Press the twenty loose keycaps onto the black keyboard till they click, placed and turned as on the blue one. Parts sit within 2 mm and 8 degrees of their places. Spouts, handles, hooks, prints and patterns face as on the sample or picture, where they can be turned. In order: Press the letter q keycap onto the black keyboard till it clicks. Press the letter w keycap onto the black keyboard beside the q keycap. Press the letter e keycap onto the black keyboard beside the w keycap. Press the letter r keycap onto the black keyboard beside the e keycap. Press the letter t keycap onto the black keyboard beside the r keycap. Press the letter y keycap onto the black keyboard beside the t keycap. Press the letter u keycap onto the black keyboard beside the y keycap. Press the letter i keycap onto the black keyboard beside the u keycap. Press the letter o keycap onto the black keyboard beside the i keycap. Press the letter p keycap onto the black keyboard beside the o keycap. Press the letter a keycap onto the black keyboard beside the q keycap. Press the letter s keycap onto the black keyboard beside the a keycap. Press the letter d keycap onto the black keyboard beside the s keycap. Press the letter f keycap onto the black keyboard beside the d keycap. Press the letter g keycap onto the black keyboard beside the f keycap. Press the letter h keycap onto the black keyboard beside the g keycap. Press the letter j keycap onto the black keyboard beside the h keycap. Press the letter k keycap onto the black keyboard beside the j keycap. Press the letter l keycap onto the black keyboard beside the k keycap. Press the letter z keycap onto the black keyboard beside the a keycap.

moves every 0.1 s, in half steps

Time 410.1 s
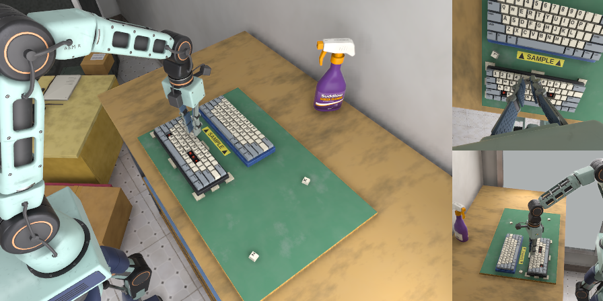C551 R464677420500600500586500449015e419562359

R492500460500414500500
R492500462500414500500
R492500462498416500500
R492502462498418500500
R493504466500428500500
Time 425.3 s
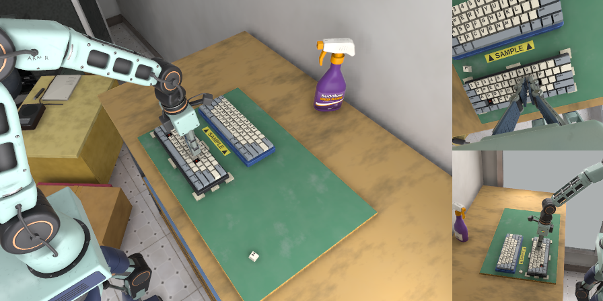C551 R465681404508600505554500416012e411557351

R492484562493512513500
R487492595493520513500
R484500619496528509500
R482508629499530506500
R483514625500528502500
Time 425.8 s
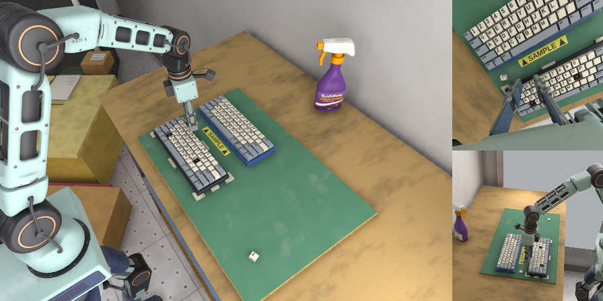C551 R461680433500600499533499406030e418565368

R485522601500524500500
R489528575502518498500
R496528542504510499500
R501524516
R501520504
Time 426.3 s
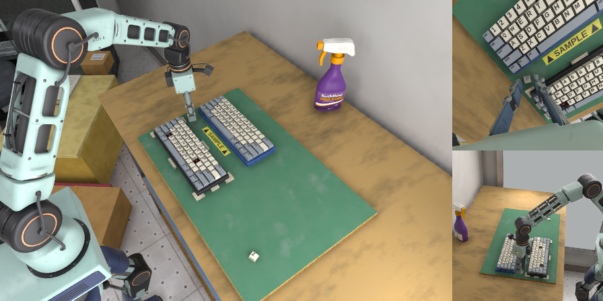C551 R459687448500600500522500403030e420574381

R500514500500500500500
R500510500
hold
hold
R500500498
hold
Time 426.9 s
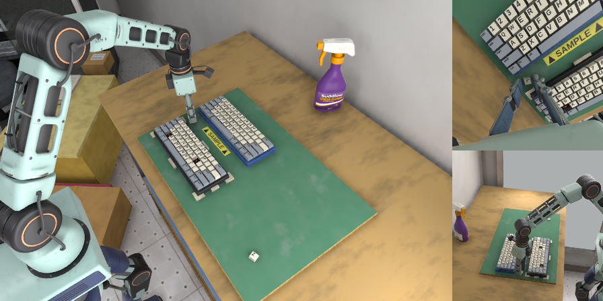C551 R459689448500600499522499403030e420575382

hold
hold
R500500500500500500485
hold
hold
hold
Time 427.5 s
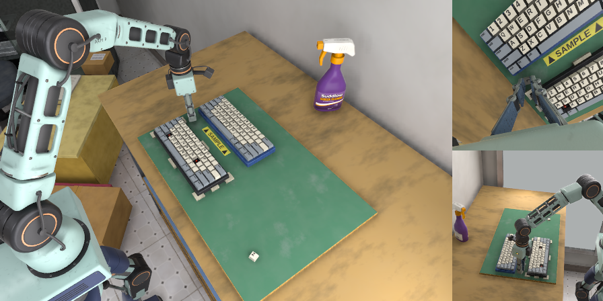C551 R459689448500600500522500403015e420575382

R500494500
R500482498500498500500
R501468486500486500500
R504458470500468500500
R508456453500448500500
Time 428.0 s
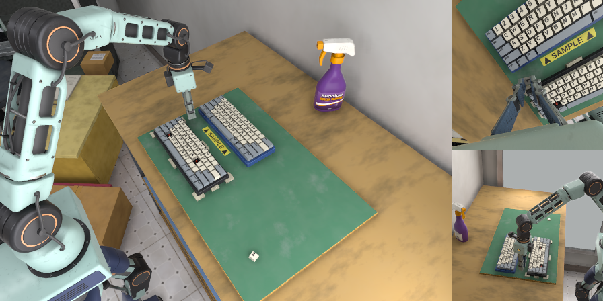C551 R460683444500600500534500406015e420572378

R509464435500428500500
R510478422500416500500
R511490416500410500500
R511498418500410500500
R512500419498408500500
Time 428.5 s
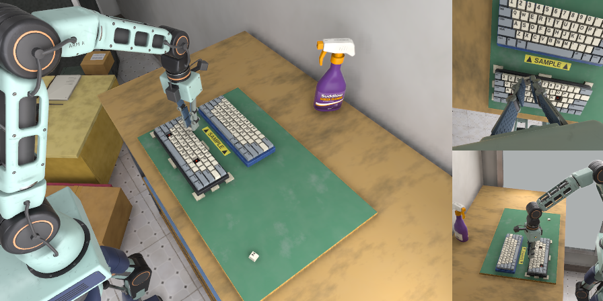C551 R463677424500600501590500457015e420562360

R512500419498408500500
R511502418498408500500
R510502420498412500500
R510504431498422500500
R509508445498438500500
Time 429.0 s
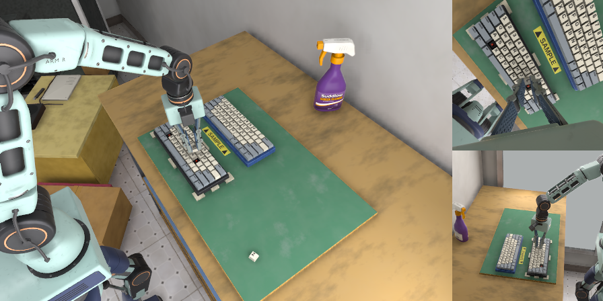C551 R466678402500600500593500538015e418558347

R505512464500460500500
R501512484500480500500
R501510494
R500506500
hold
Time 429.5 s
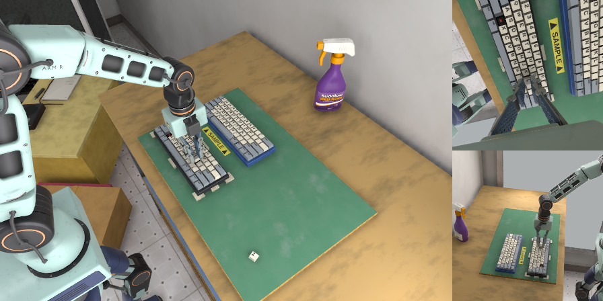C551 R466680397500600500583500555015e418558345

R500502500
hold
hold
R500500500500498500500
hold
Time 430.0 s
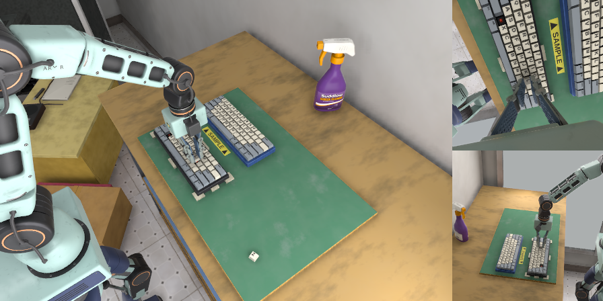C551 R466681397500600500583500556015e418558346

hold
R500502500
R500506502
R500508502
R500508500
R500506498
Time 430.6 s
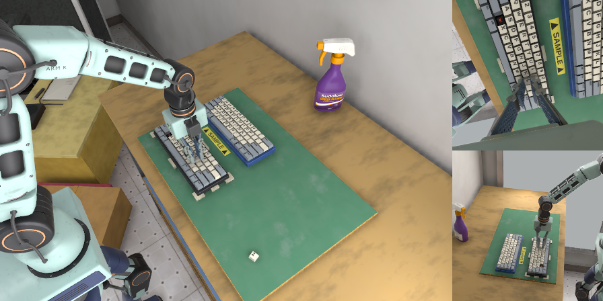C551 R466682397500600500583500556015e419558346

R500506500
R500504500
hold
hold
R500500500500500500506
hold
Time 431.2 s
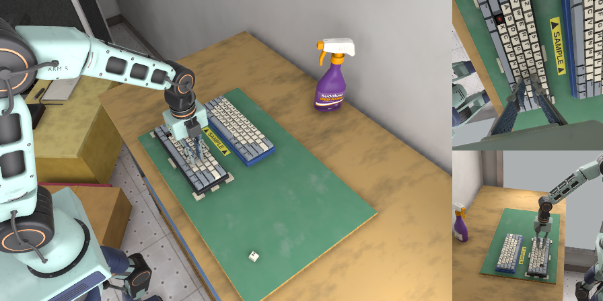C551 R467683397500600500583500556016e419558346

hold
R498498500
R498496500
R500494500
hold
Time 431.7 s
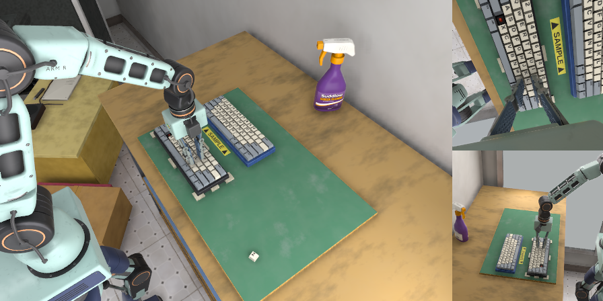C551 R466682397500600500583500556022e419558346

hold
hold
hold
R498498502505500503478
R495498505509500506500
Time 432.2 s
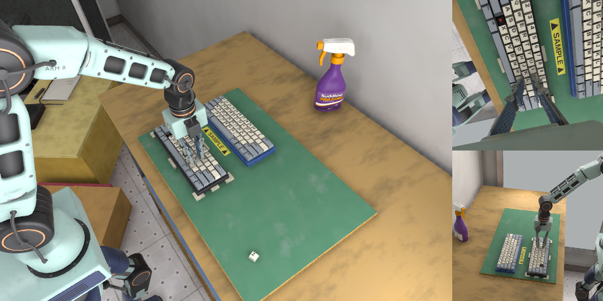C551 R466682398499600502583500556022e419558345

R494498507511500508500
R496500507513500509500
R497502505511502506500
R497506504507500506500
R498516502504500503500
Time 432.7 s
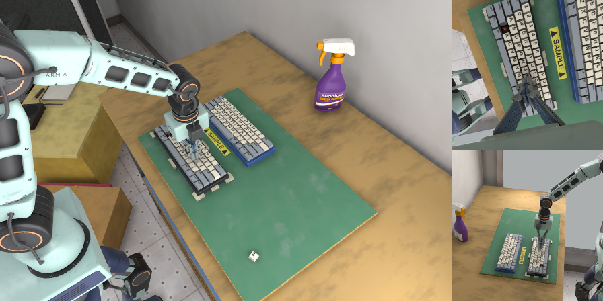C551 R465682399493599511583500556000e421558343

R498526500
R496528497
R496534497
R496538497
R496534497
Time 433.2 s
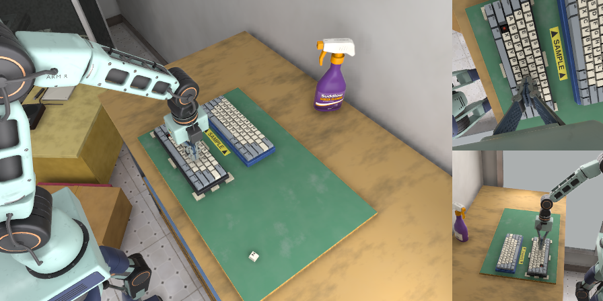C551 R465683399494599512583498555000e421558343

R498518500
R500502500
R500500500
R500500500
hold
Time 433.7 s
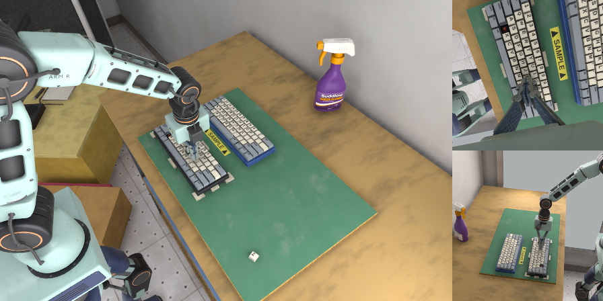C551 R465683399492599511583500555000e421559343

hold
R502492498496502497524
R506486491493504496500
R516482471489514494500
R530484445487526493500
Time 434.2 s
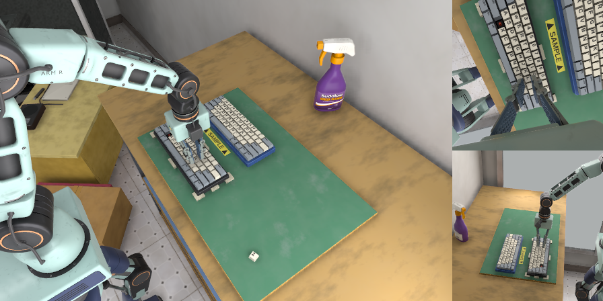C551 R468680395497600505587500549026e419557343

R544490415487540493500
R556498395491552496500
R562500384494558499500
R566500379498560500500
R566502379500560500500
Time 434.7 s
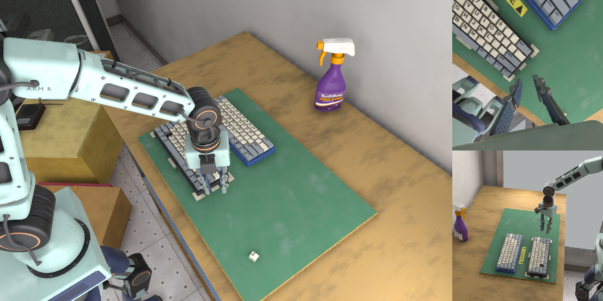C551 R484679365500600501600500499030e418557338

R563502380498558500500
R563508380498558500500
R563514382498558500500
R559522390498554500500
R550528406498546498500
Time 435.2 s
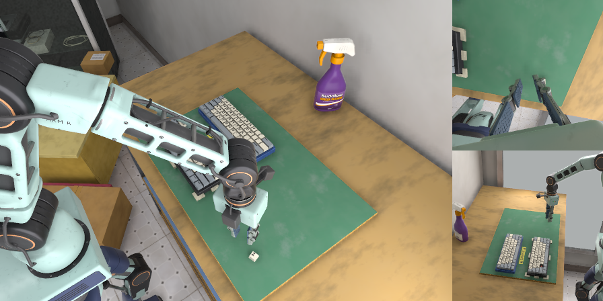C551 R499682336499600500588501452030e428560332

R536528436498532498500
R520526463498518498500
R509520486
R502514498500502500500
R500508502500500500500
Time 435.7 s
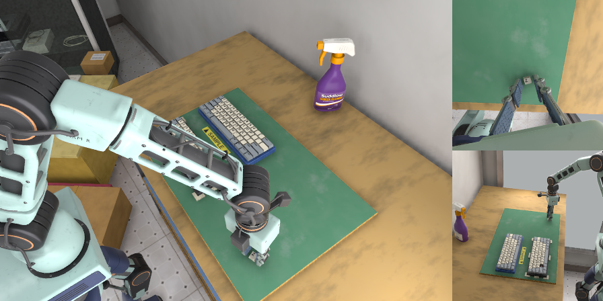C551 R505689326500600500578500437030e435564330

hold
hold
hold
R500502500
hold
hold
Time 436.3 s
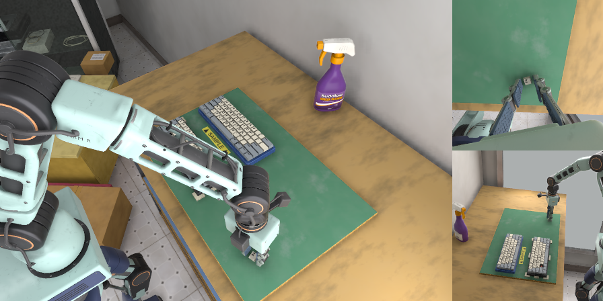C551 R505689326500600500578500438030e436564330

hold
R500500500500500500485
hold
hold
hold
R500494502
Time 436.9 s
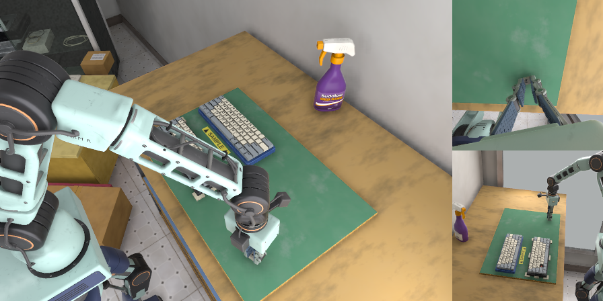C551 R505689326500600500578500438016e436564330

R497482504
R489468516500502500500
R478458536500504500500
R463458562500504500500
R448464583500506500500
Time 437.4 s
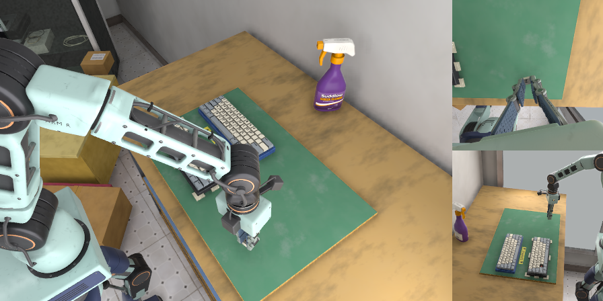C551 R500680334500600500577500436016e427560332

R439476598500510500500
R436490603500510502500
R436500605502508502500
R435502607502508502500
R434500605502510502500
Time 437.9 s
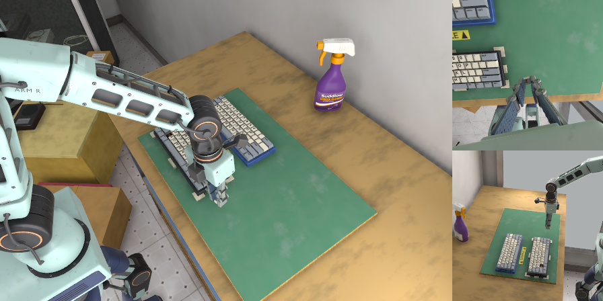C551 R482677362500600500571499430016e415556338

R434500605502510502500
R436500603500510500500
R436500603500510500500
R434500605502510502500
R433500607502508502500
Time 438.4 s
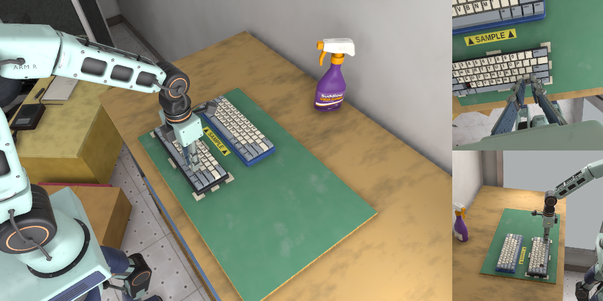C551 R464677391500600499564499423016e410555345

R436500605502508500500
R436500605502510500500
R439502600502510502500
R445506589502508502500
R457508569502506500500
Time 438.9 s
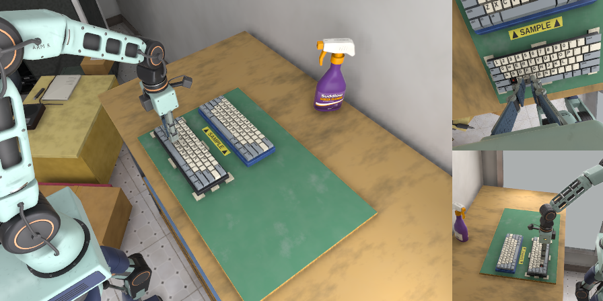C551 R447678418500600499557499418016e411558356

R473510543502504500500
R487510522
R496510507
R500508502
hold
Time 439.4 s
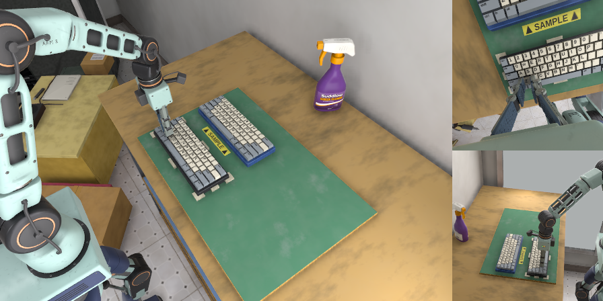C551 R443680425500600499556500417016e411560360

hold
hold
hold
hold
R500504500
R498506500
